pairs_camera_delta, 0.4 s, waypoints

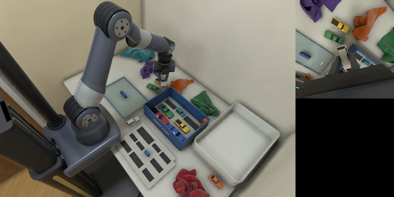R 87 -113 1001, 1 61 80, 100 -5 3, 29. Base. Camera 1690, -1 -60 -80

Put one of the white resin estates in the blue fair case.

position x=+50 y=+75 z=-16 rotation rx=-0.2 ry=-19.9 rz=-26.4 grip=-29 | base forward=+0 left=+0 turn_left=+0.0
